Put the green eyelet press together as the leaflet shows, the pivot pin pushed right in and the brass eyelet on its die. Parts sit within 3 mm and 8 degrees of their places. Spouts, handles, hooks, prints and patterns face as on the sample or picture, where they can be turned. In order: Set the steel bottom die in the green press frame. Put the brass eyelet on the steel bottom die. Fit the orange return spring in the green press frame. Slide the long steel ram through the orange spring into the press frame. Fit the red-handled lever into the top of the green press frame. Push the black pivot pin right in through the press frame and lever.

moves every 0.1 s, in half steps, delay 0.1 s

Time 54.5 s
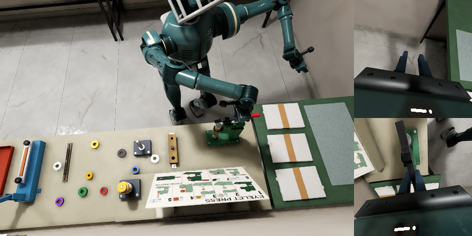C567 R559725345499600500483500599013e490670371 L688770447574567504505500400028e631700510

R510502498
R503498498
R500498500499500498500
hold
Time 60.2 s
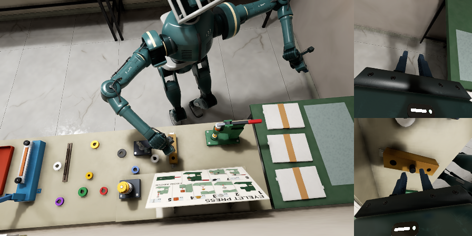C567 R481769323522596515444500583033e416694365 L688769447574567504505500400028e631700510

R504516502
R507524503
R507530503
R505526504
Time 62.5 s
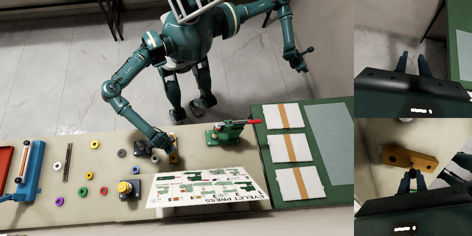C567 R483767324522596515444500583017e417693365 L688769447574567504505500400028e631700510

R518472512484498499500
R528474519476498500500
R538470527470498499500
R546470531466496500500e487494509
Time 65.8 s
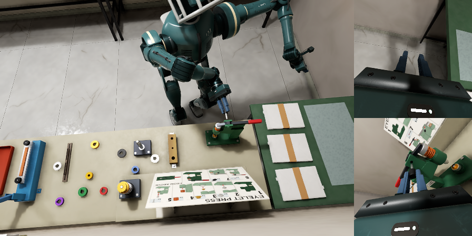C567 R551736358528517406436576494017e498671375 L688770447574567504505500400028e631700510

R501500492
R502498489
R501498487500502500500
R500500486
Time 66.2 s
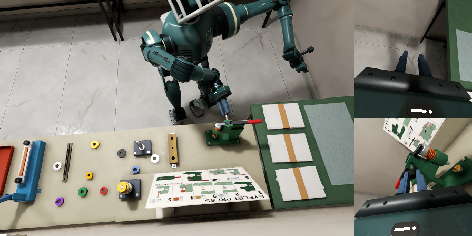C567 R551736355529517406436576494017e497670375 L688770447574567504505500400028e631700510

R500500483499502498500
R499498474
R499498471497502500500
R500498473497504500500
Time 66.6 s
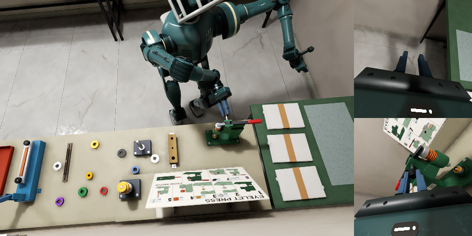C567 R551736354528517405436577495017e496671374 L688769447574567504505500400028e631700510

R499498478
hold
hold
hold
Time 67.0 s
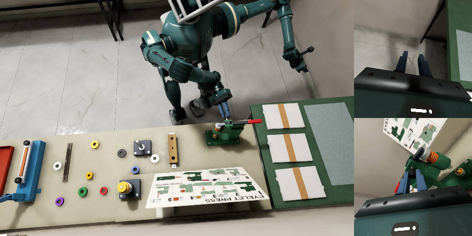C567 R551736351527517405436577495017e496671374 L688769447574567504505500400028e631700510

R499498478
R500498468
R502498464500500500500
R500498466
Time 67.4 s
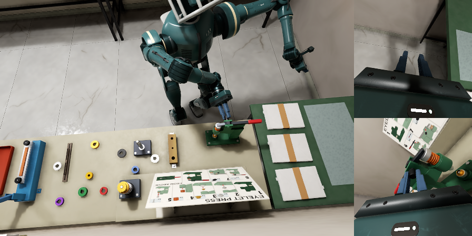C567 R551736349527517405436577495017e495671373 L688769447574567504505500400028e631700510

R499498474
R498498477497502500500
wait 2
R500498483
R499498488
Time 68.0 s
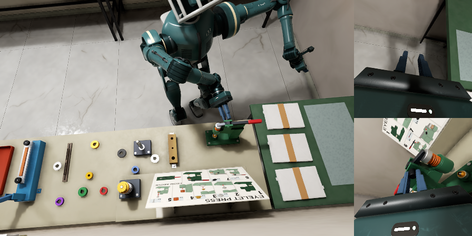C567 R551736348528517405436577495017e494670373 L688769447574567504505500400028e631700510

R500500493500500500500
R499500498500500500510
R500500500
hold
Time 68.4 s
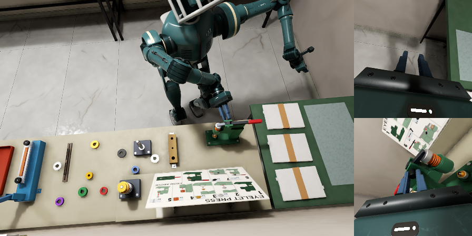C567 R551736348528517405436577495018e494670373 L688769447574567504505500400028e631700510

hold
R500500503
R495500511
R492496523500500500528
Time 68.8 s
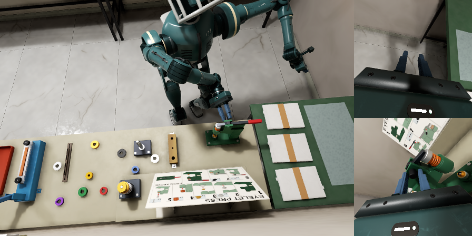C567 R551735348528517405436577495027e494670373 L688770447574567504505500400028e631700510

R487484544
R484472560
R482462564e507468527
R483458559e507452541
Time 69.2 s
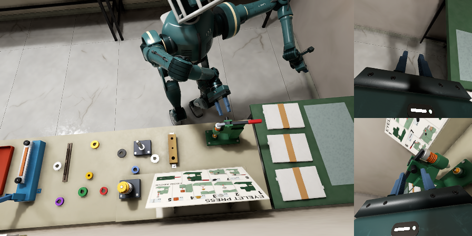C567 R549732357528517405436577495045e495668375 L688770447574567504505500400028e631700510

R488466542e505460535
R493478525
R495490511
hold
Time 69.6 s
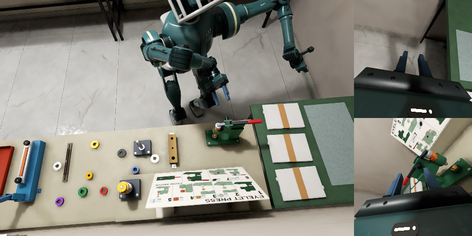C567 R546725367528517405436576495055e496660381 L688769447574567504505500400028e631700510

hold
hold
hold
hold
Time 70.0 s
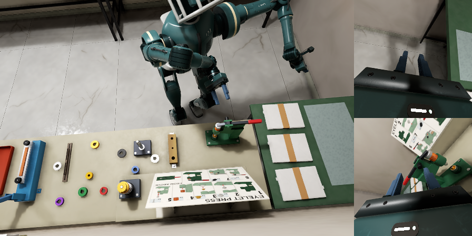C567 R545725367528517405436576495055e496660381 L688770447574567504505500400028e631700510

hold
hold
hold
hold
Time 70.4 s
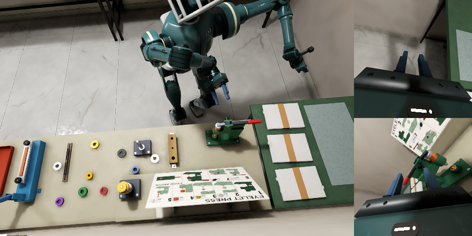C567 R545725367528517405436576495055e496660381 L688770447574567504505500400028e631700510

done
